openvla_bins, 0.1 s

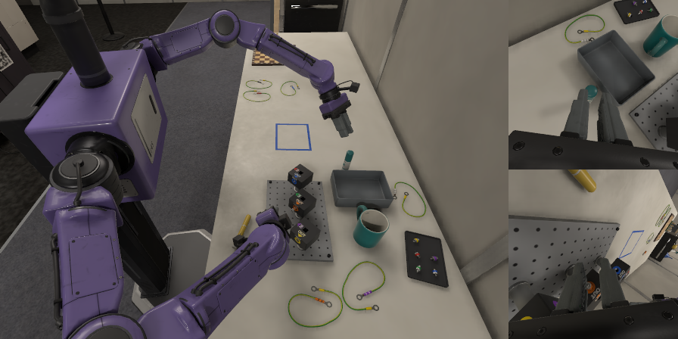R 65 135 772, 17 -15 97, -49 -87 -5, 21. L 316 -129 909, 46 86 22, -74 51 -44, 17. Base. Camera 756, -3 -68 -73

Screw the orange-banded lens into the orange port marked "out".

128 128 128 139 135 132 57 128 128 128 128 128 128 46 128 128 128
